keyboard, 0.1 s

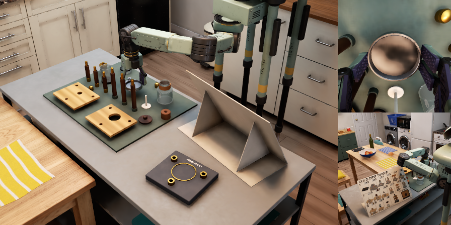R -172 960 1568, 0 100 0, 87 0 48, 80. Base. Camera 1828, -1 58 81, 100 1 0

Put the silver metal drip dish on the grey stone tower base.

> d2 r24 s4 x10
